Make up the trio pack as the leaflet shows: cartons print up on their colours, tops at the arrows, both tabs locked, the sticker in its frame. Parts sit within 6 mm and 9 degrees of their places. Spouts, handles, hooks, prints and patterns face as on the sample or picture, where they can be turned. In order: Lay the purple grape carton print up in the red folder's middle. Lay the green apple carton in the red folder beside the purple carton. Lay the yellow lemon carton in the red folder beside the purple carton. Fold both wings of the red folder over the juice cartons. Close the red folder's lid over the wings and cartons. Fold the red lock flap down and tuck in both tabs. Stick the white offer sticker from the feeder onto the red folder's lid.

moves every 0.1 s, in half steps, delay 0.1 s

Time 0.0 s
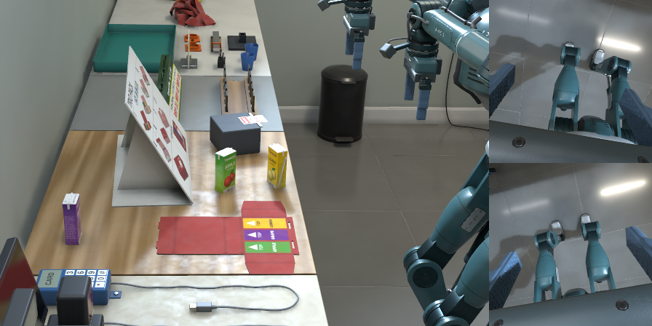C525 R572659750500600500497500600110e594616820 L601666685500600501496499600110e624616614

hold
R500506500 L500506500
R500520500e500518500 L500520500e500518500
R500536500e500536500 L500536500e500536500
R500544500e500544500 L500542500e500544500
R500538500e500540500 L500538500e500540500
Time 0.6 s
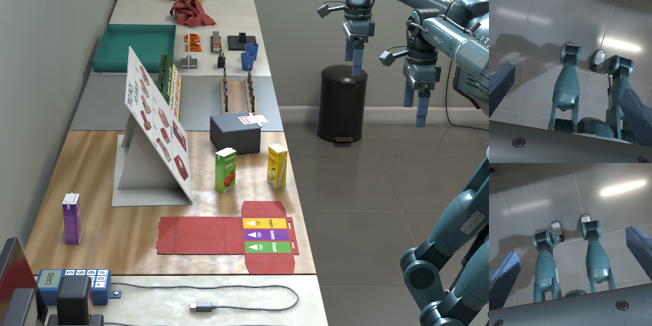C525 R572665750500600500497500600110e594620820 L601672685500600501496499600110e624619614

R500526500e502530499 L500526500e500530500
hold
hold
hold
hold
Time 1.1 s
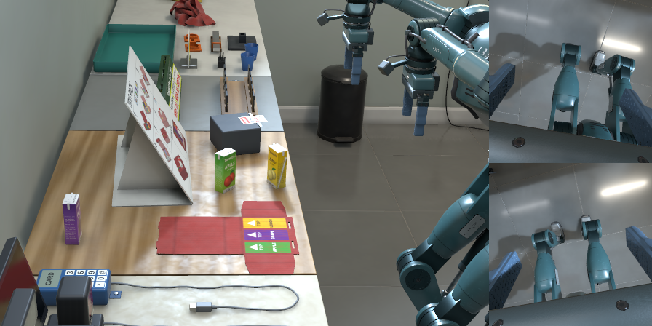C525 R572669750500600500497500600110e594626820 L601676685500600501496499600110e624626614

hold
hold
L496500501501500502500
L490500503501502504500
L481500504503506508500
L472500509504508512500
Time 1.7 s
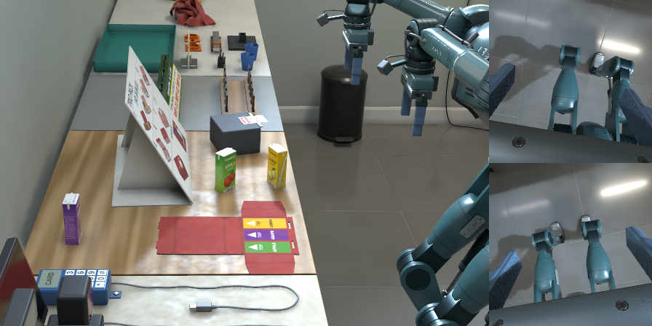C525 R572669750500600500497500600110e594626820 L599676686498600501497499600110e624626614

L463500510503510515500
L454498512504512519500e496496505
L444496511504514522500
L435492513503518528500
L427490516501522532500
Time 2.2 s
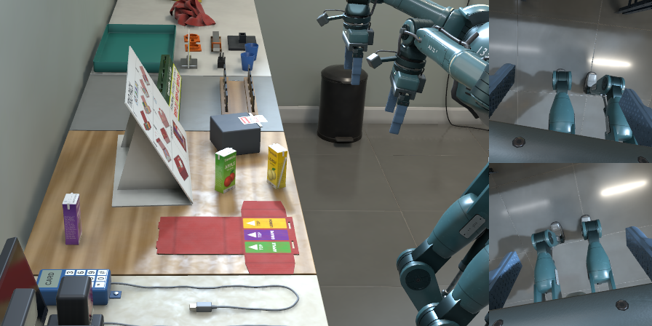C525 R572669750500600500497500600110e594626820 L587675689482598506509495600110e623626615

L422484515502524536500e495498506
L416478517500526540500
L410470516496528542500
L406466517492532546500
L404458518487534549500
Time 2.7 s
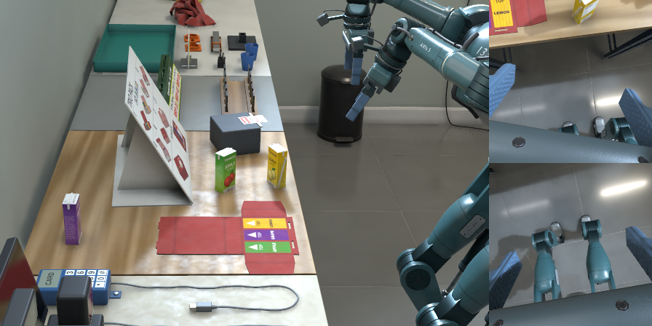C525 R572669750500600500497500600110e594626820 L562669694448584514536507593110e619627617

L404450518483536555500e492498509
L407442519478538558500
L410434519472540560500
L415430523465540560500
L423426524460538564500
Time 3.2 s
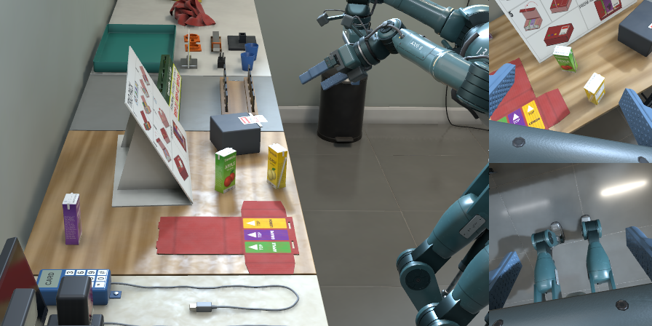C525 R572669750500600500497500600110e594626820 L538653699418553523552549570110e616627619

L434424529453538567500
L444424531447538569500
L456424538439538569500
L466430542433536571500e484508512
L478438548430532574500e483514510
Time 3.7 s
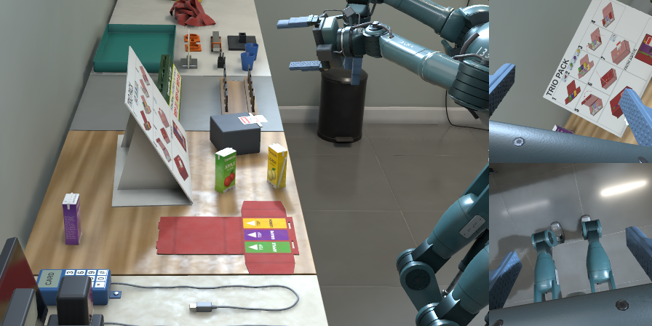C525 R572669750500600500497500600110e594626820 L525635708408515537525594522110e614627622

L491450552427530573500e483514510
L501460556423530574500e484512512
L510472557418528578500
L517490557416526579500
L523506558415524577500
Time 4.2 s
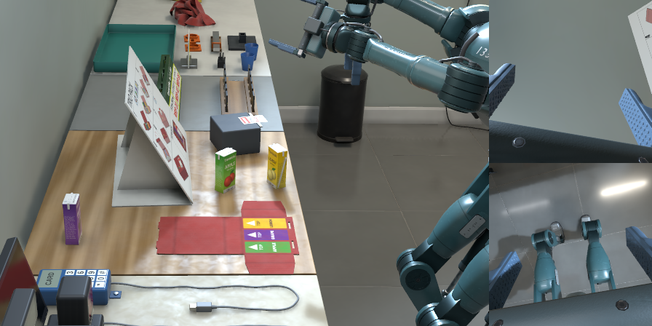C525 R572669750500600500497500600110e594626820 L525625722422489562455579458110e609629625

L523520555415522577500
L522532551414522578500
L520548540414520576500
L515560531414518576500
L508568521414520573500
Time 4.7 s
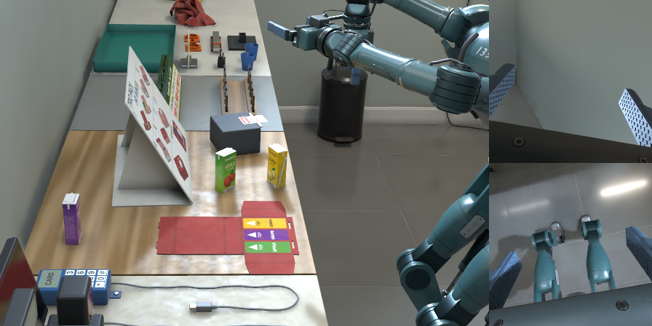C525 R572669750500600500497500600110e594626820 L530634735444500583418485444110e606631628

L498574511415520570500
L490578500417518569500
L485576489419516565500e491504512
L477574479419516562500e491504512
L469570468421514558500e493506508
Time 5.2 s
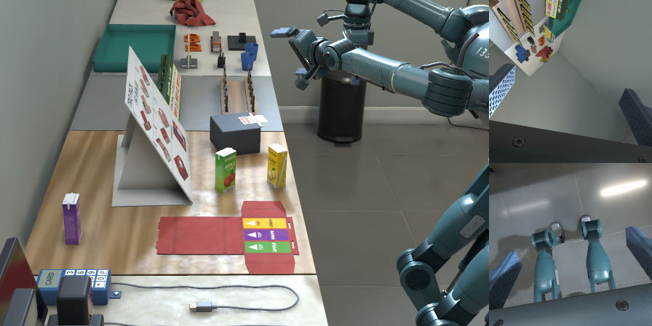C525 R572669750500600500497500600110e594626820 L528656734449534579453412507110e602635632

L466564460422514552500e493506508
L461556454426512547500e491504512
L460548452429512542500e491506512
L459540448432510540500e493508508
L461530447436508537500e493506508
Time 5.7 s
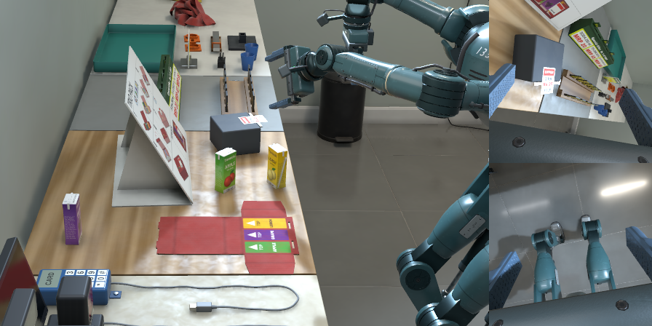C525 R572669750500600500497500600110e594626820 L519669723439554558492423564110e601636634

L462522448439506532500e495506506
L463516450446504527500e493502510
L466512453451504524500e494502509
L470506455454502522500e495506506
L476502461459502518500e495506506
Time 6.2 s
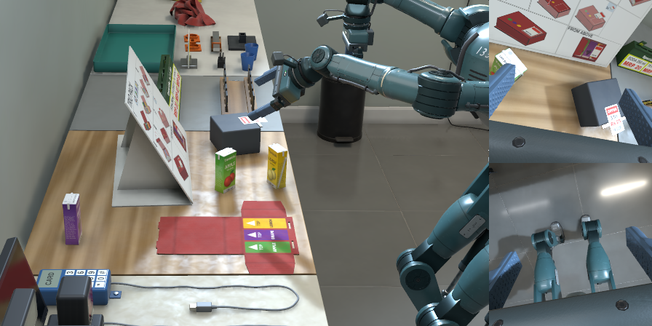C525 R572669750500600500497500600110e594626820 L508674709425559530514470594110e599638636

L480500465463502514500e496504505
L483498470469500513500e496502505
L485496476477500509500e496500505
L489498481483500507500e498504501
L493500488488500504500
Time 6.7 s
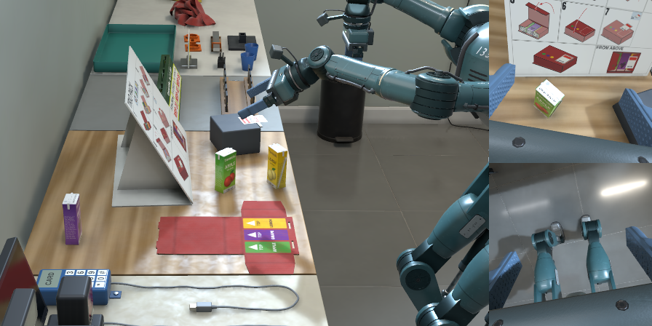C525 R572669750500600500497500600110e594626820 L504674702419557516517495598110e598638637

L497500492494500502500
hold
L500500500
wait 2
R511506502503496490466 L500500500500500500466
R525516507508492477500
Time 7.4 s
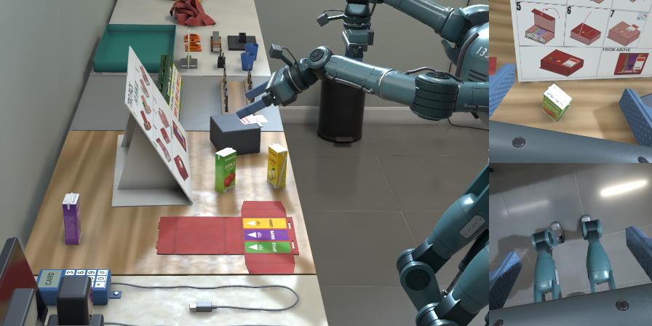C525 R572669750500600500497500600110e594626820 L503674700418556514517500599110e598639637

R544528510514488458500 L500500500
R561536512516484441500e486506471
R571538515516480431500e488498467
R572536517515480429500e486504463
R568534515512482429500e483516463
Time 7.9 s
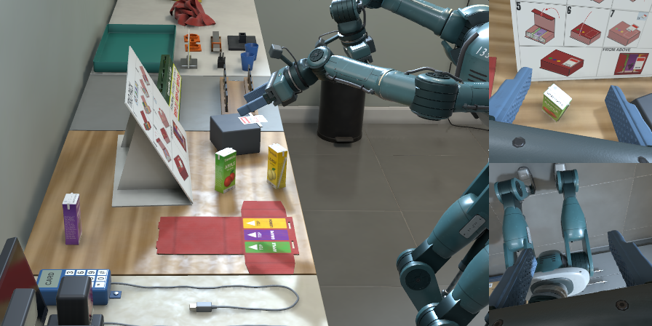C525 R585676753540591513483493598076e591628814 L503674700418556514517500599076e598639637

R562530514510486433500e482526466
R547522510507490448500e485532476
R532514506504494465500
hold
R506502501501498494500
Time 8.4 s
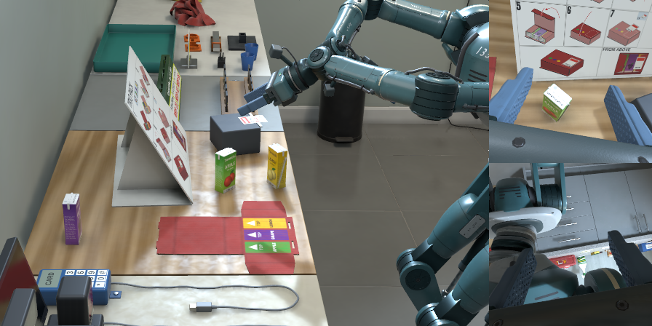C525 R599683756578558526469500595076e587635807 L503674700418556514517500599076e598639637

R500500500
hold
hold
B505502502
B515504505
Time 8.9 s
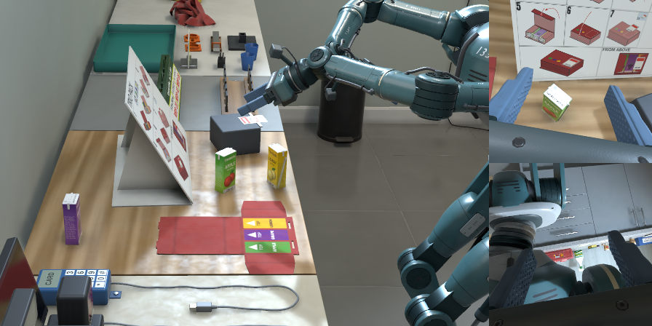C525 R600683756579555526468500595076e587636807 L503674700418556514517500599076e598639637

B526507508
B536510511
B544513514
B551516517
B558518519
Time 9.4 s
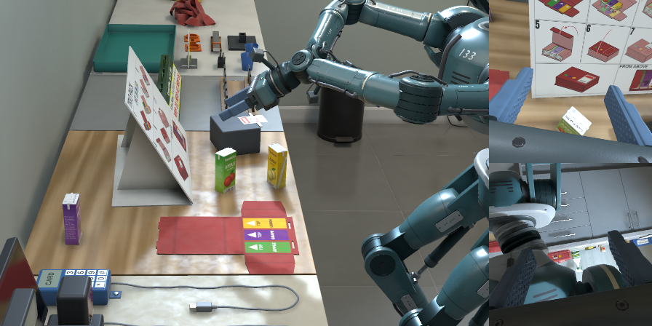C525 R585683748578556529465500594076e570636799 L490673690418556511514500599076e587639630

B562519521
B565519521
B565520521
B564520521
B561519521
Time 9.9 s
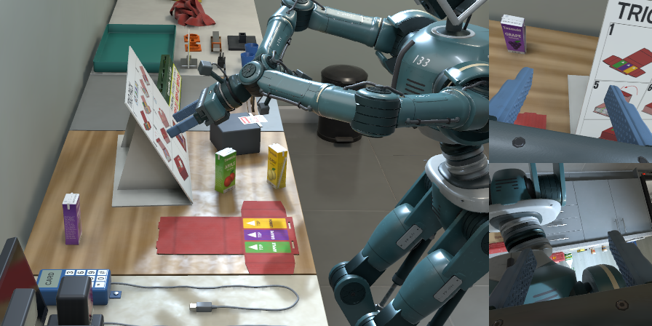C525 R547683727575556535457500590076e525636774 L458674661417556505505500600076e558639607

B557517519
B551515517
B544513514
B536510512
B526508509
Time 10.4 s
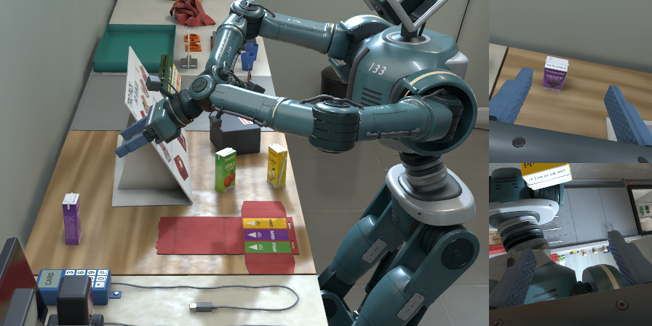C525 R522684711573555540452500588076e501636759 L437674639417556500499500600076e542639593

B515505505
hold
hold
hold
hold
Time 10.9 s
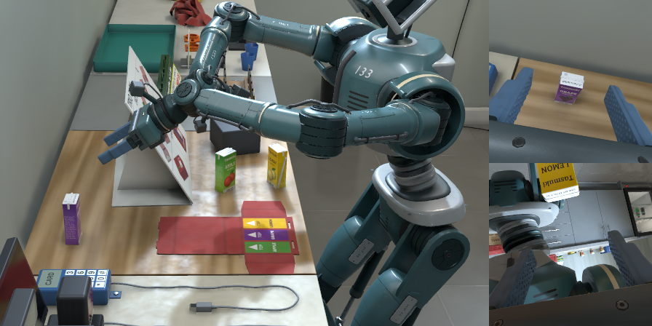C525 R516683705572556541451500587076e493636753 L432674633417556498498500600076e537639589

hold
hold
hold
R502518499 L497516502
R502534499 L489538505
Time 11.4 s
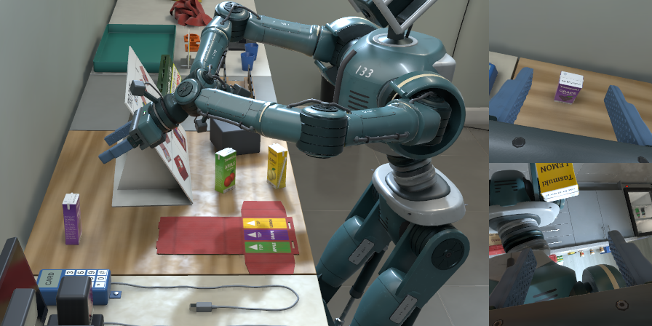C525 R516684706572556541451500587076e493636753 L432674633417556498498500600076e537639589

R502542499 L480568510
R500538497500498500500 L475588513500498500500
R500524497 L473600515
R500508500 L475596513
L481576511
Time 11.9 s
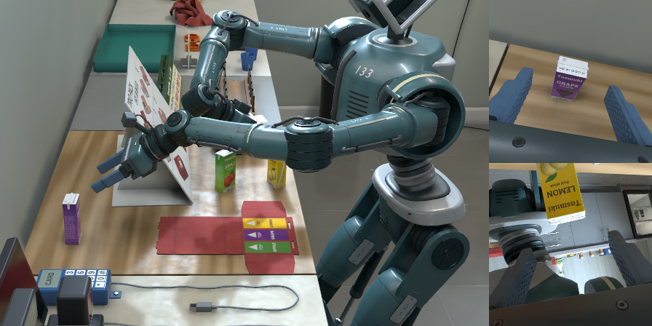C525 R516692705572556542450500586076e492641752 L425697636417556498497500600076e531651595

L489548508
L494522502
L497508500
hold
hold
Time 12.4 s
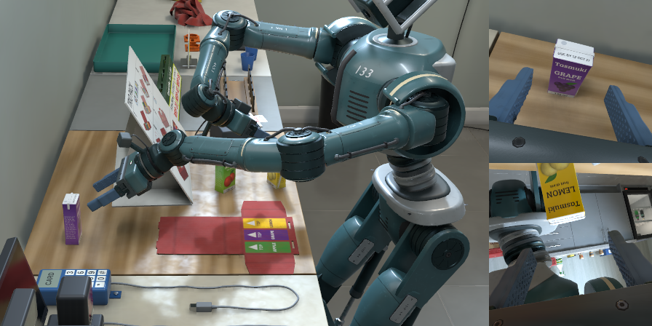C525 R516692705572556542450500587076e492641752 L424704637417556498497499600076e530655597

L494506499498500501497
L487516499498500501497
L476526501500500500497
L466528500500500500497
L462530498
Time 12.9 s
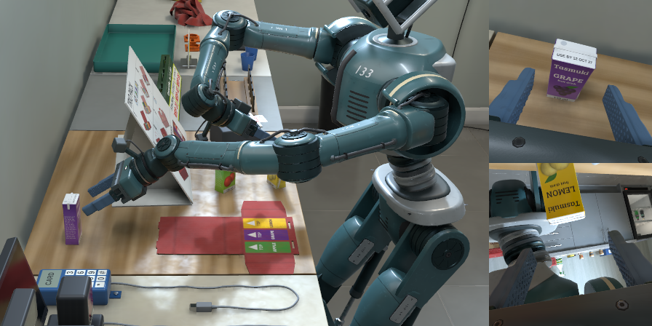C525 R516692705572556542450500587076e492641752 L420708637417556497497500600070e528657600

L462526498500500500497
L469520498
L479514498500500500497
L489506498
hold
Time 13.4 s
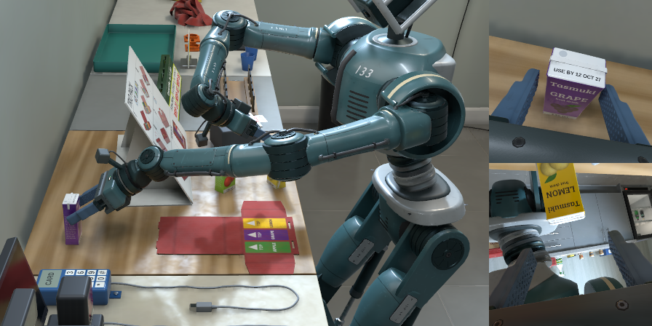C525 R516692705572556542450500586076e492641752 L412713637417556497497500600064e524661610

hold
hold
L500500500500500500497
L500500500500500500497
L500500500500500500497
hold
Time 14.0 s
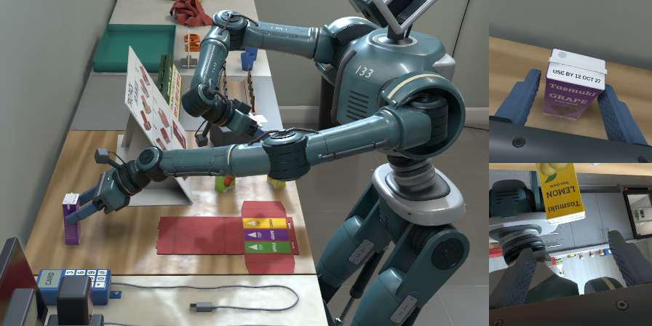C525 R516692705572556542450500587076e492641752 L412713637417556498497500600061e524662610

L500500500500500500497
hold
L500500500500500500497
hold
L500500500500500500497
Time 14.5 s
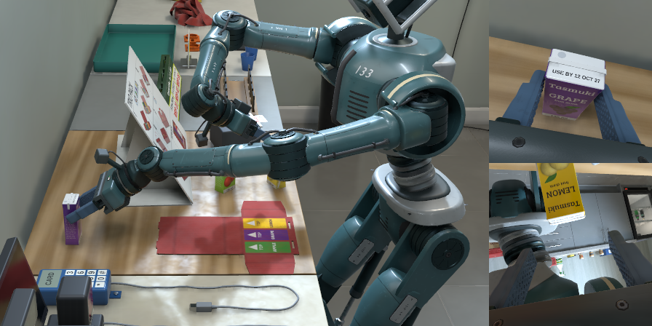C525 R516692705572556542450500587076e492641752 L412713637417556498497500600052e524662610

hold
L500500500500500500497
hold
L500500500500500500497
L500500500500500500497
R500502500 L502496499500500500497
L503488500499500498497
R500504500 L514478502500500493497
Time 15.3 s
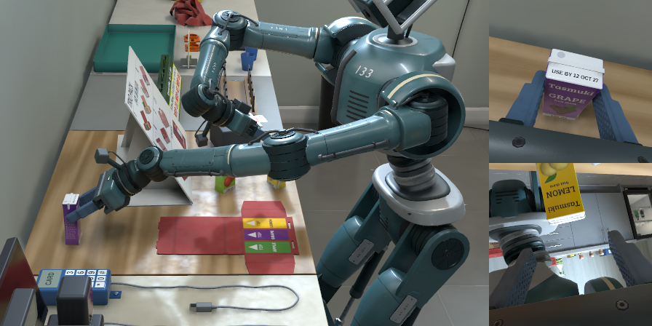C525 R516692705572556542450500587076e492641752 L412713637417556498497500600048e524661610

R500504500 L535474504501500484497
R500504500 L565478507503498473497
L593486511502498459497
L615494515502500449497
L625500515504500445497
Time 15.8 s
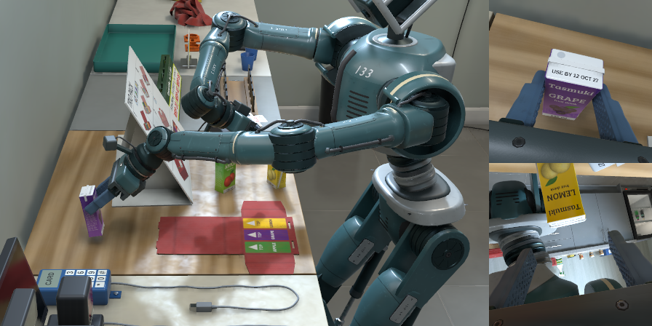C525 R516693705572556542450500587076e492642752 L425708638430571497496500600048e526653603

L629502514505500442497
L631504516505500442497
L632504517503500440497
L633504516503500440497
L633506516503500440497e509494488
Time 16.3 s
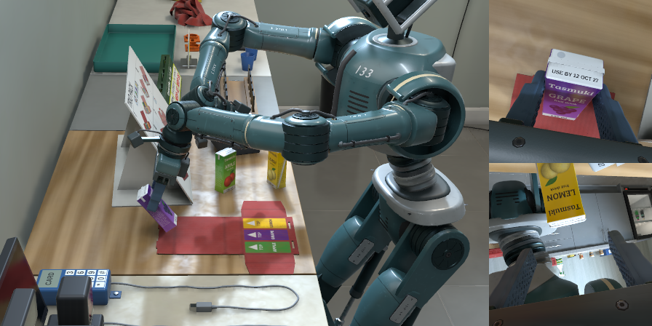C525 R516693705572556542450500587076e492642752 L459708642474597499496499600048e531645595

L632510514503498443497e507500490
L631516516503498443497e504506495
Re501498502 L629524514503500443497
L623526512501500444500
L615528512501498447497
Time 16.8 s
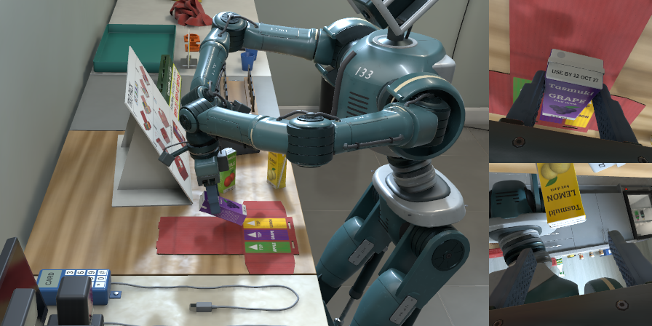C525 R516693705572556542450500587076e492642752 L493711645525597502495499600048e533646593

L595526512502498456500
L568518507502500469497
L538510504501500482500
L517504503500500493497
L504502502499500498497
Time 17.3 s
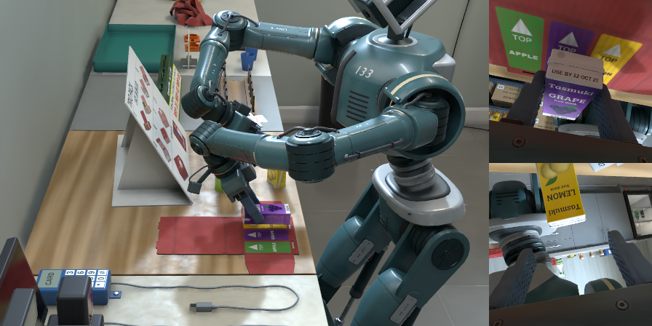C525 R516693705572556542450500587076e492642752 L515716647555583503494500600048e533653592

L500500500500500500497
L500500500500500500497
L499502496502500499497
L498508487502500499497
L497520482502500499497
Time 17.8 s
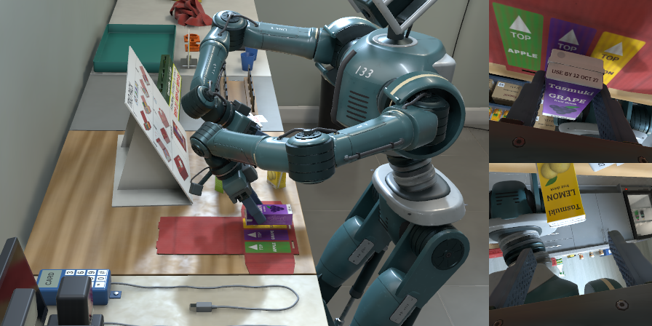C525 R516693705572556542450500587076e492642752 L515717647556583503494500600048e534654591

L499536486499502498497
L498540491
L499530498500500500500
L500516500501500502497
L500506500500500500500
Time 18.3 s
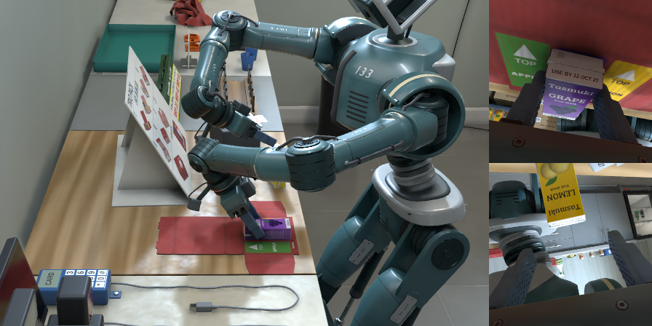C525 R516693705572556542450500587076e492642752 L515725644556582503495500600048e534657591

L500504500500500500497
L500504500500500500497
L500504500500500500497
L500500500500500500497
L500500500500500500497
L500500500500500500497
L500500500500500500497
L500500500500500500497
L500500500500500500497
L500500500500500500497
L500500500500500500497
L500500500500500500509
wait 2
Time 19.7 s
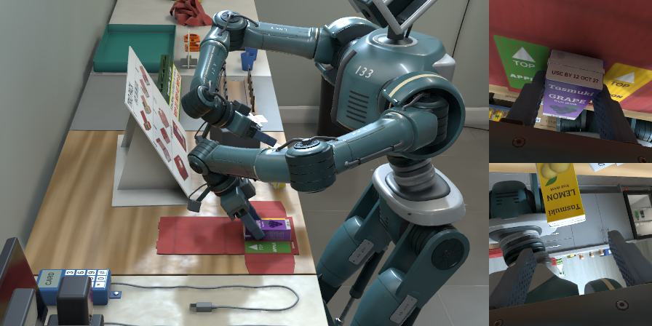C525 R516693705572556542450500587076e492642752 L515725644557582503495500600048e534658591

hold
hold
hold
R500500503 L500498500
R497496512 L500492500
R493490530e506474528 L497484500
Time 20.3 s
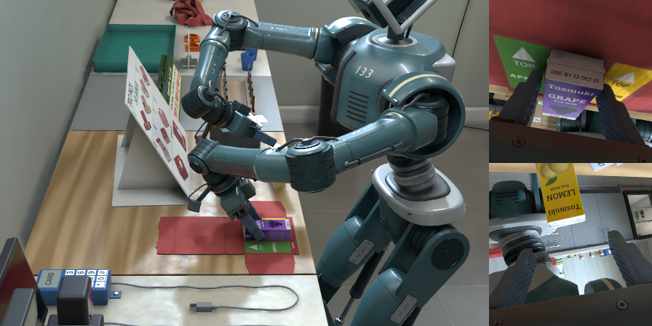C525 R516693706572556542450500587076e492641753 L515725644557582503495500600057e534657591

R487480554e510460545 L494466502501500502500
R482472573e514466567 L492454506504502505500
R478466588e518474579 L490454520509506516500
R476466592500500500500e523478582 L487462537517510527500
R478468588e529466573 L483472557525516541500
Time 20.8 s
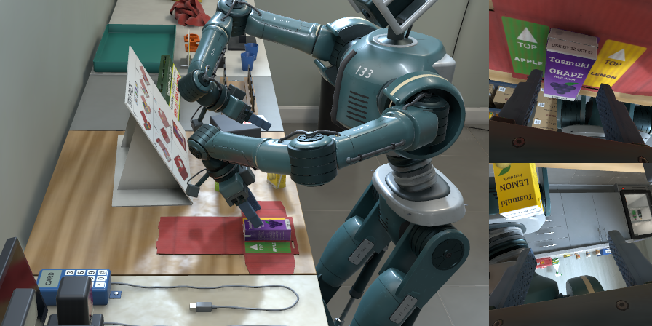C525 R512688721572556541450500587076e495634765 L513716646552585504497496600057e535653590

R481472579e531450549 L481482571529522553500
R485478558e526452528 L479486580529526560500
R490486537e518466514 L480486581528526561500
R495492516 L478484581525526564500
L479484583523526565500
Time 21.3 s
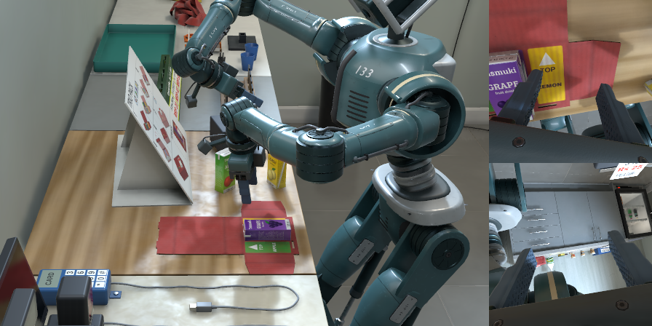C525 R508681739572556541450501587076e502625778 L508711665510597521524477594057e537650587

L480482581519526566500
L482480580514526567500
L483480575510522565500
L485482568508518558500
L488484551506514545500
